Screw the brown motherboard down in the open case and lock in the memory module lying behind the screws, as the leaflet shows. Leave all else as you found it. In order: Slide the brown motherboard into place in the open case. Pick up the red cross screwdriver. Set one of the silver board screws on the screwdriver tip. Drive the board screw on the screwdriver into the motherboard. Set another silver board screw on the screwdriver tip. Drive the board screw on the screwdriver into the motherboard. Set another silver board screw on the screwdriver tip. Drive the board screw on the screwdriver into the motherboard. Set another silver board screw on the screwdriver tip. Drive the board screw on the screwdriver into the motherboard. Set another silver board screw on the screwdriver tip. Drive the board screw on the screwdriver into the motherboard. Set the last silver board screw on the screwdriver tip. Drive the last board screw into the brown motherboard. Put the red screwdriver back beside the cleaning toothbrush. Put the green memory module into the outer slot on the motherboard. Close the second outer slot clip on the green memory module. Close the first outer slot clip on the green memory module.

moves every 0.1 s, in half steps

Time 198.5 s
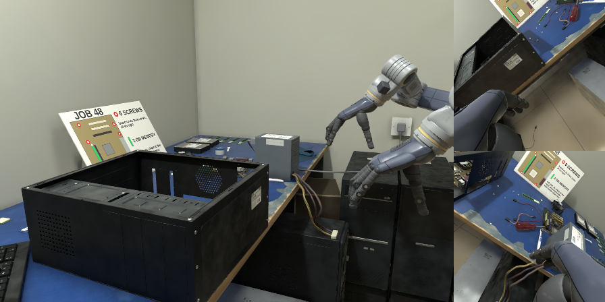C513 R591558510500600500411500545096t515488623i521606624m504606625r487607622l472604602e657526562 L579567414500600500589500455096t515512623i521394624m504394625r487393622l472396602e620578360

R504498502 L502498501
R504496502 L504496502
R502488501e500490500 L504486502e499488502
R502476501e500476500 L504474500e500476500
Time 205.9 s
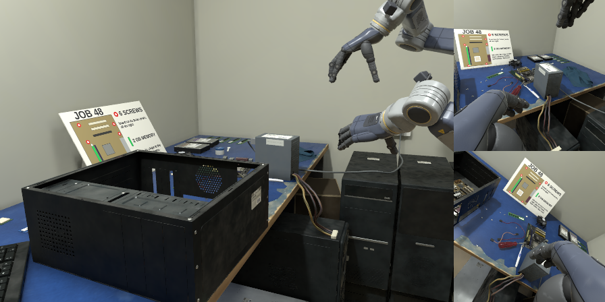C513 R591511510500600500411500546096t515488623i521606624m504606625r487607622l472604602e656479562 L590551474529574561581515443096t515512623i521394624m504394625r487393622l472396602e650571410

L473492482484500521500e461490462
L475498478482500518500e466488457
L478504477480500517500e469486455
L482512475481500515500e478486452
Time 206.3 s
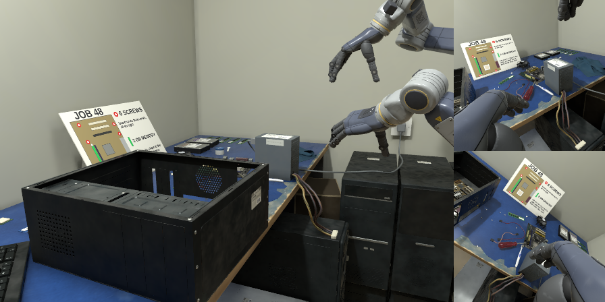C513 R591511510500600500411500546096t515488623i521606624m504606625r487607622l472604602e657479562 L584551469517585550578519441096t515512623i521394624m504394625r487393622l472396602e642569401

L484516469480498512500e483486451
L488520467478498511500e487484451
L491522466479500509500e492482451
L493524465481500506500e495480453
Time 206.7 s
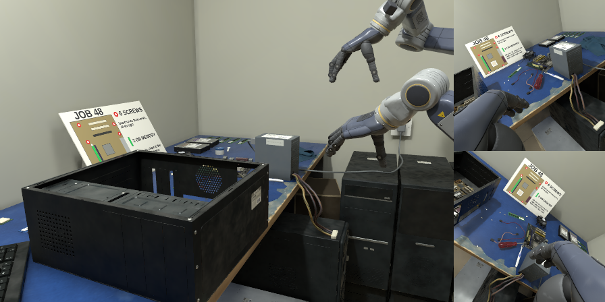C513 R591511510500600500411500545096t515488623i521606624m504606625r487607622l472604602e656479562 L580556461509593536577516438096t515512623i521394624m504394625r487393622l472396602e640565390

L496528464482498504500e499480454
L499528463480498503500e503482456
L502528462481500501500e502482461
L502528465484500501500e505482464
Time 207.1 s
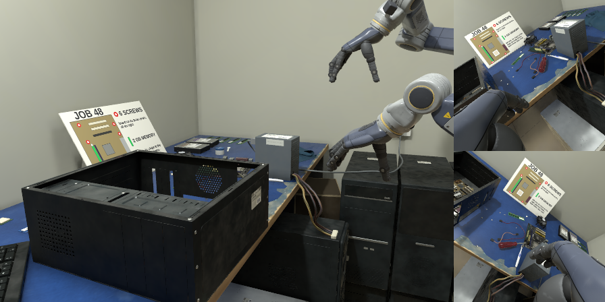C513 R591511510500600500411500545096t515488623i521606624m504606625r487607622l472604602e656479562 L579562453507597522577509437096t515512623i521394624m504394625r487393622l472396602e641561381

L504526466487498500500e507482465
L505524469487498500500e507484470
L508522472487500500500e507486474
L508520475489500499500e505486478
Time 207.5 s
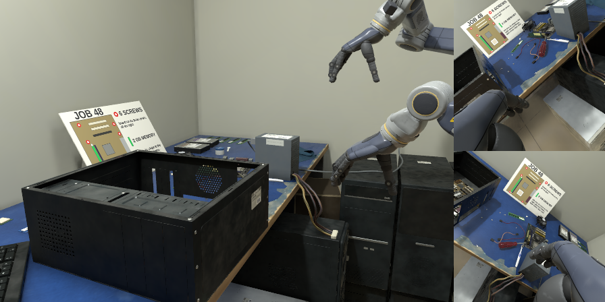C513 R591511510500600500411500545096t515488623i521606624m504606625r487607622l472604602e656479562 L580568445507599512578502437096t515512623i521394624m504394625r487393622l472396602e643558374

L508516477492500498500e506488480
L507514481492500498500e505490487
L507510486494498499500e503492490
L506508489496498498500e502494492
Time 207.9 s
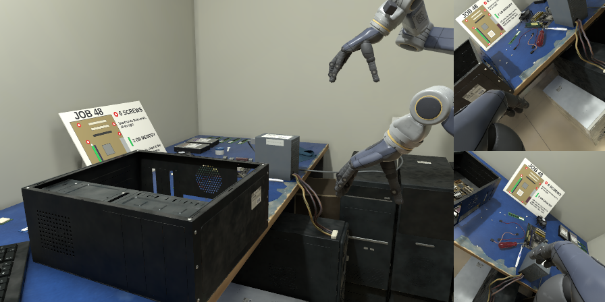C513 R591511510500600500411500546096t515488623i521606624m504606625r487607622l472604602e656479562 L581572441508599506578498438096t515512623i521394624m504394625r487393622l472396602e645556371

L504504493498500499500
hold
hold
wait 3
L506498501
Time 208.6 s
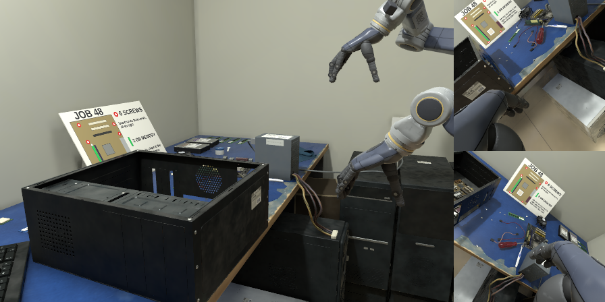C513 R591511510500600500411500546096t515488623i521606624m504606625r487607622l472604602e656479562 L581572440509599506578497438096t515512623i521394624m504394625r487393622l472396602e645556370

hold
hold
R505510521498490495500 L493484514497498501500t500499500i500501500m500502500r500502500l500501501
R505522543498476490500 L483466529497494501500t500490501i500510501m500510500r500510500l500507504
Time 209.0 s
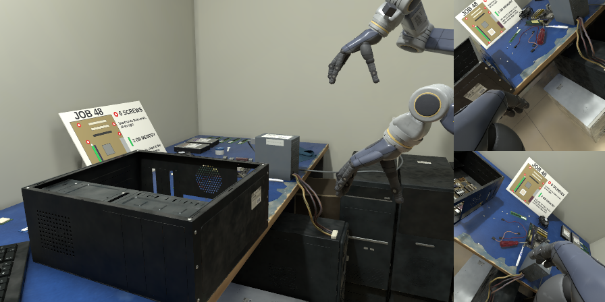C513 R591513513503600500409503540096t515488623i521606624m504606625r487607622l472604602e658480564 L580570442508600505579496439096t515511623i521396625m504395625r488395622l472396603e643555370

R504534565498466483500 L473452542498492504500t500489501i500513501m500512500r500512500l500508504
R508542581497460480500 L466442552497490505500t500485501i500514501m500512500r500512500l501508504
R509548586495454484500e559552547 L462436559495488504500t500487500i500512500m500512500r500512500l501509504
R510548589493452492500 L461432561496488503500t500487500i500511500m500512500r500512500l500508503
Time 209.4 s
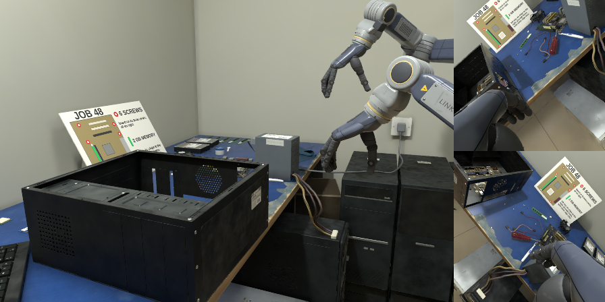C513 R593523530516599500402516509096t515488623i521606624m504606625r487607622l472604602e668490573 L572557453506600503584497446066t515494624i521413626m504411625r488411622l473408608e621548375

R512548590494454499500 L461430561498488504500t500488500i500511500m500512500r500512500l500510502e395436545
R514548591494454503500 L464430560497488505500t500499500i500500499m500501500r500506500l500508501e407434549
R514546586495458509500 L465434558497488505500t500488499i500505499m500502499r500505500l500508500
R514542582496464516500 L467438555497488505500t500499500i500504500m500504500r500503500l500501500
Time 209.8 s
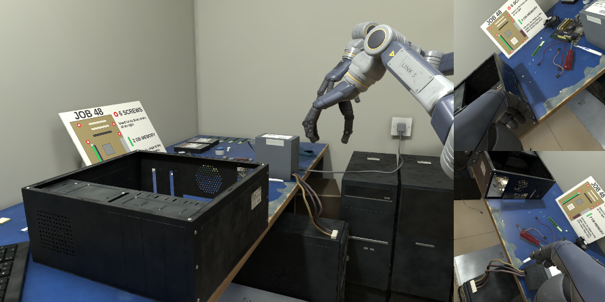C513 R595533550512599500404511476096t515488623i521606624m504606625r487607622l472604602e681504579 L563543466503600501589498454050t515484624i521420625m504418625r488420622l472419610e600533386

R511538569498470517500 L472446546498490504500t500497500m500505500r500504500l500503500
R511530557501474516500 L476456537498494504500t500501500m500504500
R508522540500480513500e527528500 L483468525498494504500t501489499i500505500
R506516528500488509500 L487478516t502474494i500513498m500506499
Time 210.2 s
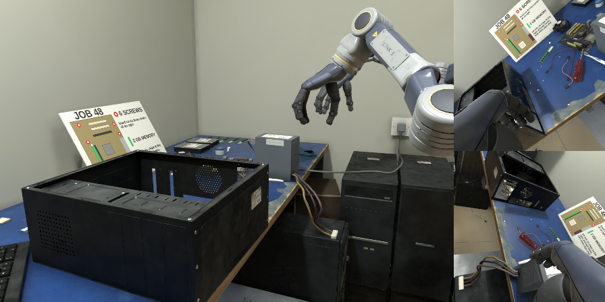C513 R596540562501600500409500459096t515488623i521606624m504606625r487607622l472604602e690514580 L558534474500600499591499459039t516478624i521426625m504423625r488423622l472421610e591524397

R504508513 L494488508t500495500i500503500m500502500
Lt499510501i500495500
R502498496 Lm500498501
L502500496
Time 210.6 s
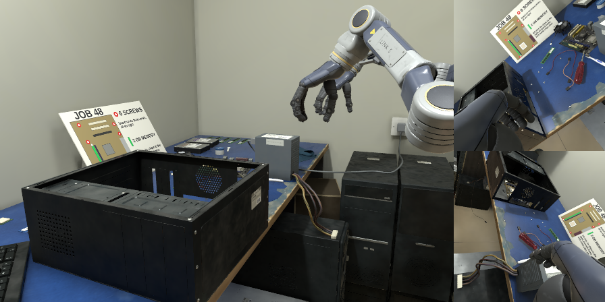C513 R596541563500600500409500458096t515488623i521606624m504606625r487607622l472604602e691515580 L557533475500600499591499459042t515481624i521424625m504424625r488423622l472421610e590523398

hold
Lt500501500
R504498497 L502500496
hold
hold
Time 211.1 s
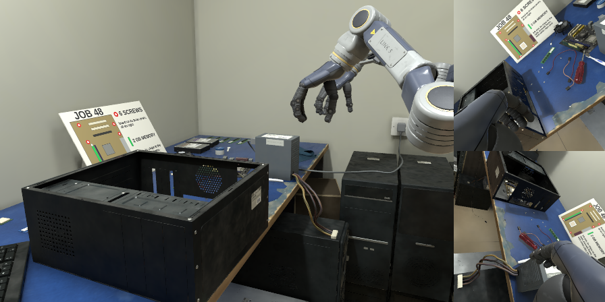C513 R596541563500600500409500458096t515488623i521606624m504606625r487607622l472604602e691515580 L557533475500600499591499459044t515483624i521424625m504424625r488423622l472421610e590523398

hold
B502502500
B506508498
R499498497500498500500 B513516496
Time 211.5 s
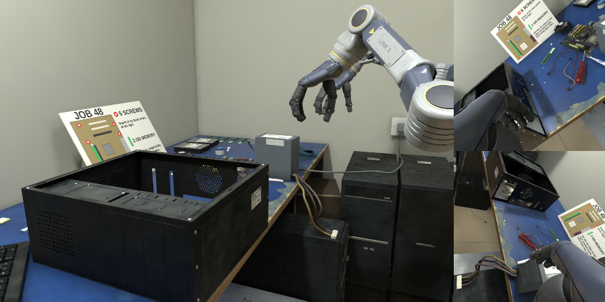C513 R595540563500600500409499459096t515488623i521606624m504606625r487607622l472604602e690515579 L555533475500600499591500459044t515483624i521424625m504424625r488423622l472421610e589523397

B520525495
B525532494
B530538492
B535544491
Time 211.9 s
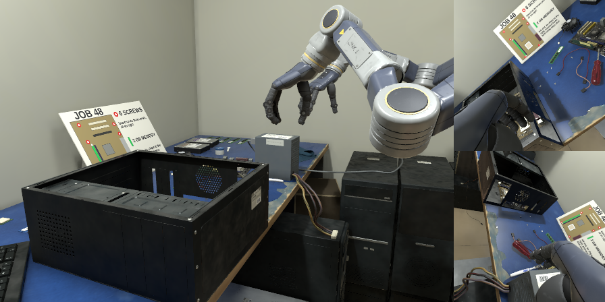C513 R578540556500600500408500460096t515488623i521606624m504606625r487607622l472604602e676515572 L537533469500600499590499457044t515483624i521424625m504424625r488423622l472421610e572523392

B538548490
B540550490
B541550490
B541550490
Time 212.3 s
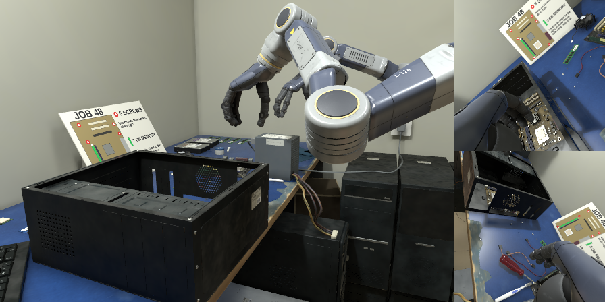C513 R556540549500600500407500463096t515488623i521606624m504606625r487607622l472604602e654515562 L511533463500600499589499454044t515483624i521424625m504424625r488423622l472421610e544523385

B539548490
B536545490
B532541491
B527535493
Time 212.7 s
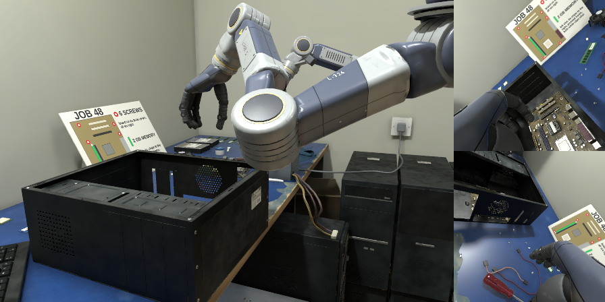C513 R535540542500600500406500465096t515488623i521606624m504606625r487607622l472604602e634515553 L489533458500600499587499451044t515483624i521424625m504424625r488423622l472421610e518523379

B522528495
B516520496
B509512497
hold
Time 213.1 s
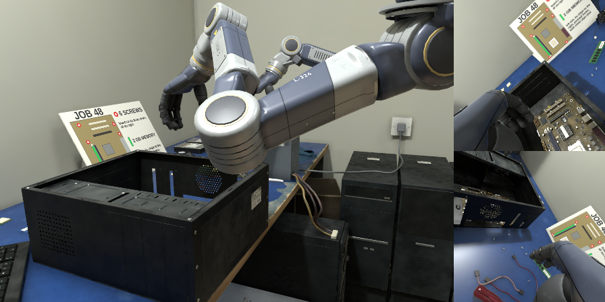C513 R527540540500600500406500467096t515488623i521606624m504606625r487607622l472604602e625515548 L480533456501600499587499450044t515483624i521424625m504424625r488423622l472421610e506523377

hold
hold
hold
hold
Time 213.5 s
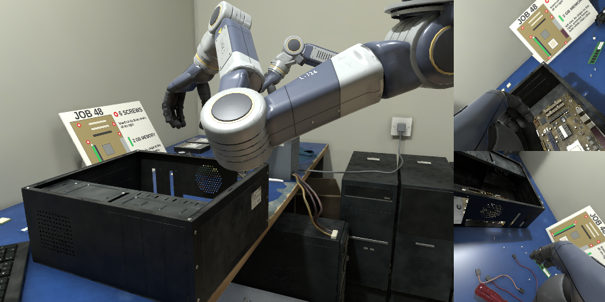C513 R529540541500600500406500467096t515488623i521606624m504606625r487607622l472604602e625515548 L481533457500600499587500450044t515483624i521424625m504424625r488423622l472421610e507523377

hold
hold
hold
hold
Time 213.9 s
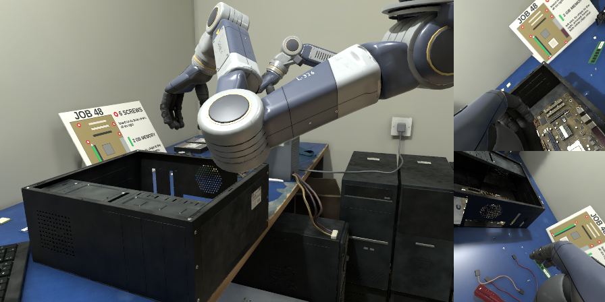C513 R528540540500600500406500466096t515488623i521606624m504606625r487607622l472604602e624515548 L481533456500600499587499450044t515483624i521424625m504424625r488423622l472421610e506523377

hold
hold
Rr500497501
Ri501500500m501500500r500476499l501488505
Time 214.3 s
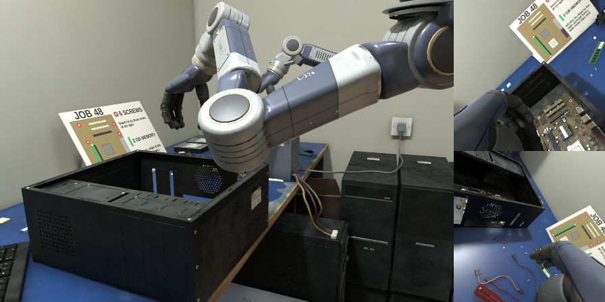C513 R528540540500600500406500467096t515488623i521606624m504606625r487606622l472604602e625515548 L481533456500600499587499450044t515483624i521424625m504424625r488423622l472421610e506523377

Ri502500500m502500500r501442481l504457504
Ri502500500r502440455l507437481
Rr503462450l506450456
Rr501489464l503477458
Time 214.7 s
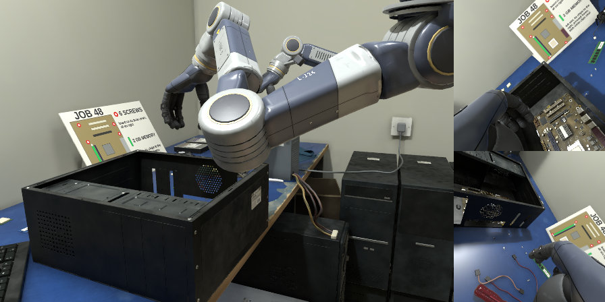C513 R528540540500600500406500467096t515488623i523606624m506606625r490540576l479538575e625515548 L481533456500600499587499450044t515483624i521424625m504424625r488423622l472421610e506523377

Rr501499486l500499475
Rr500500495l500500494
R501504498t500505501i501491501m500494500r500500498l500501496 L498504499
R497522501t500512501i501485501m500488500 L488520501503500499500
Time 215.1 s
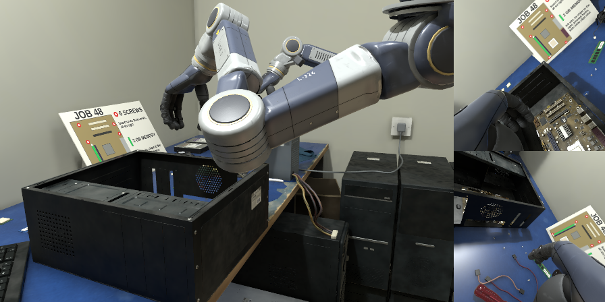C513 R528541540500600500406500467096t515491624i524600625m506603625r490540567l478539561e625516548 L480534457500600499587500450044t515483624i521424625m504424625r488423622l472421610e507523377

R493542501i500486501m500488500 L478540504505498498500
R489562503t500513500i500489500m500488500l501500499 L465558507506498497500
R487576504t500513500i500489500m500488500 L458570507509498496500
R486582506t500514500i500489500m500488500e491534486 L455578508509498496500e523540491
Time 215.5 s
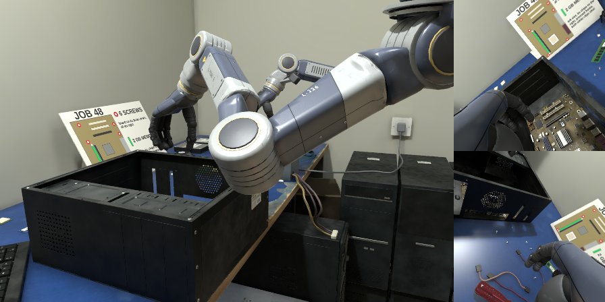C513 R525556542500600500406500466063t515507624i524584626m506587625r490540566l479539560e623523546 L472548459504600505587499452044t515483624i521424625m504424625r488423622l472421610e510531375

R486584506t500506500i500496500m500489500e491532486 L454580510509498496500e521534495
R486580506t500504500i500496500m500495500e488532485 L460578508508498497500e521534499
R487574504t500503500m500496500e486530484 L471574508507498499500e520532501
R491562504t500504500e487524486 L486566506
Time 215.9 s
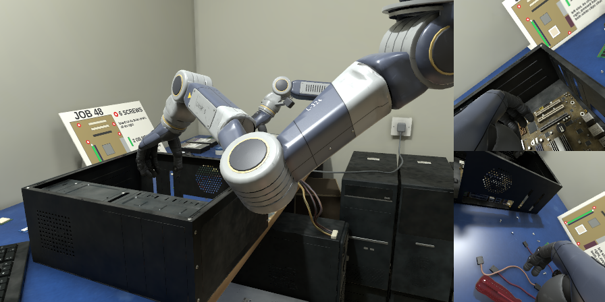C513 R522574543500600500406500466050t515514624i524578626m506579625r490540566l479539560e621529543 L464565461506599510588499453044t515483624i521424625m504424625r488423622l472421610e515538375

R494548503t500507499i500496499m500495499r500500499 L497554505
R495534502t499500500i500499500m501499500r500501500 L503540504502500501500
R497524501t500500501 L505528503
Rt500498500i500502500
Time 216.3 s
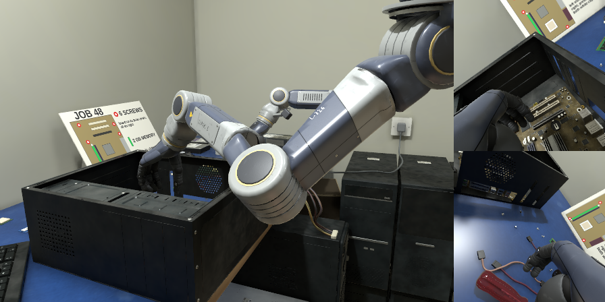C513 R520581544500600500406500467046t515516625i524577626m507577625r490540566l479539560e620533541 L464574462506599510588500452044t515483624i521424625m504424625r488423622l472421610e518542375

R501500498i500501500m500501500 L503502499
hold
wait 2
L502518501
L504538502
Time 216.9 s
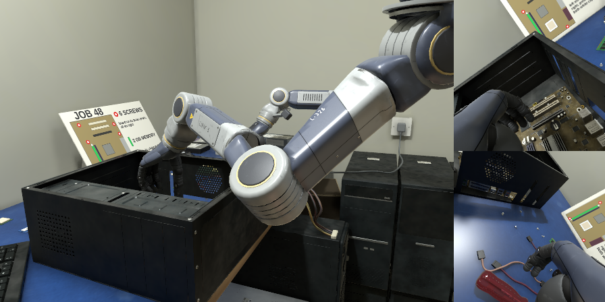C513 R520581544500600500406500467047t515516624i524578625m507578625r490541566l479539560e620533540 L464575462506599511588500453044t515483624i521424625m504424625r488423622l472421610e518543375

L506554505
L506562505
L506560505e513516505
L505552503e509510505
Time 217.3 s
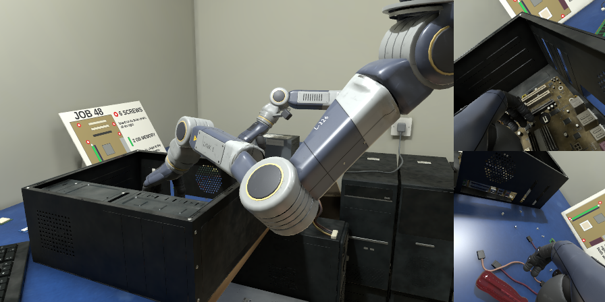C513 R520581544500600500406500467047t515516624i524578625m507578625r490541566l479539560e620533540 L465588464506599510588500452044t515483624i521424625m504424625r488423622l472421610e522548376

L504540502
L504526502
L503512499
hold
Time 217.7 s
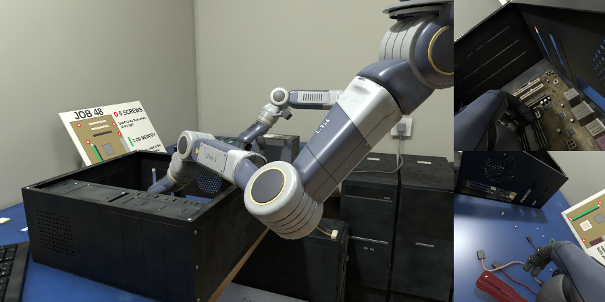C513 R520581544500600500406500467047t515516624i524578625m507578625r490541566l479539560e620533540 L465595464505599511588500452044t515483624i521424625m504424625r488424621l472421610e524550377

hold
R501500498 L501502498t500495500i500504500m500505500r500505500l500506500
Ll500508500
Li500504500m500505500l500503500
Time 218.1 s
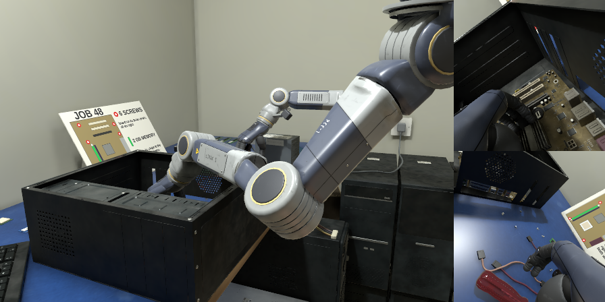C513 R520581544500600500406500467047t515516624i524578625m507578625r490541566l479539560e620533540 L465595464505599511588500452038t515480624i521427625m504427626r488427621l472427610e524550377

Lt500501500i500504500m500501499r500505500l500503500
Lt501493499m500503499r500505500l500503500
Lt502476494i500511498m500507498r500504500
Lt504460486i499519495m500512497r500504499
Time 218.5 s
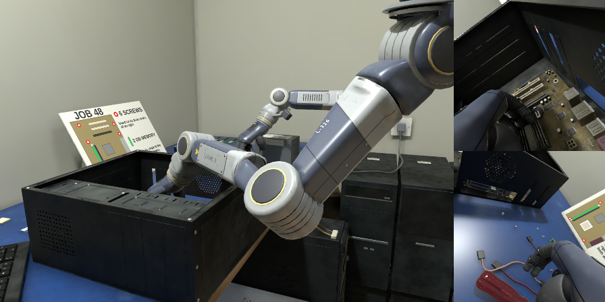C513 R520581544500600500406500467047t515516624i524578625m507578625r490541566l479539560e620533540 L465595464506599511588500452035t515478624i521428625m504428625r487431622l472430610e524550377

Lt505457482i499522493m500513496r500506498
Lt505458482i499524492m500515495l500502500
Lm501516495r501504499l500503500
Lt504460483
Lt503464486i500520494m501514496r501500501
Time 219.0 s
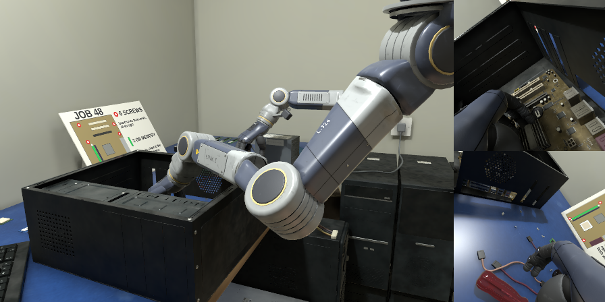C513 R520581544500600500406500467047t515516624i524578625m507578625r490541566l479539560e620533540 L465595464506599511588500453034t515477624i522428625m504428625r488434621l472433610e524550377

Lt503469489i500518495m500513496
Lt502475493i499514497m500510498
L502496501t501479494i499512497m500509498
L505494503500498500500t501481495i499511498
L507496508500496500500t501483496i500510498
L510496512500494500500t501482495i500512497
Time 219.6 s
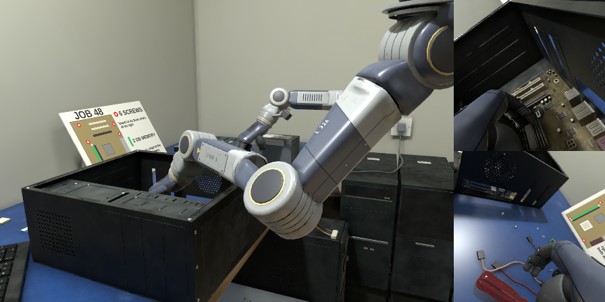C513 R520581544500600500406500467047t515516624i524578625m507578625r490541566l479539560e620533540 L466595465505599510589500454035t515478624i521428625m504428626r488434621l472433610e524550378

L513496514500492500500t501478494i499513497m500510497
L511496510502494501500t502474492i499515496m500511496
Lt503470490i499517495m500512496r500501500
L503496499500498500500t503468489i499518495r500501500
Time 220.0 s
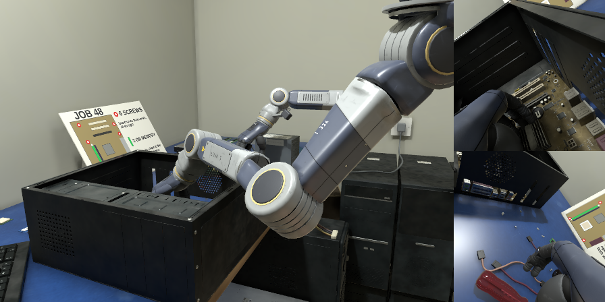C513 R520581544500600500406500467047t515516624i524578625m507578625r490541566l479539560e620533540 L467595467505599511591500458034t515477624i521428625m504428626r488435621l472433610e524551379

Lt503467489i499519495m500513496l500501499
Lr500502500
L501498498t503469489i500518495
L501500498t502471491i500517496m501512497
Lt502473492i500515496m501511497
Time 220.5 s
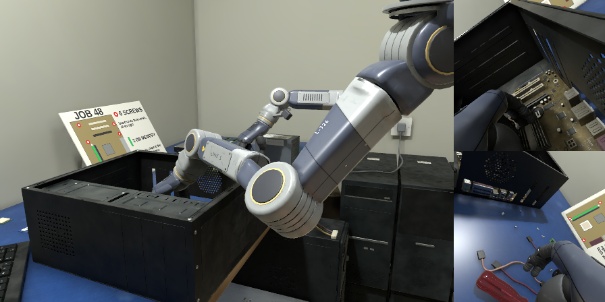C513 R520581544500600500406500467047t515516624i524578625m507578625r490541566l479539560e620533540 L467595467505599511591500458034t515477624i521429625m504428626r487436622l472434609e524550380

Lt501475493
Lt501477494i499513497m500510497r501500500
Lt501479494
Lt500489498i500506499m500505499r500499500
Lt500499500i501500500m501500500r499500500
Lt500501500i500499500m500498500r500499500l500498500
Lt500502500i500497500m500497500r500497500l500497500
Lt500503500i500497500m500497500r500496500l500496500
hold
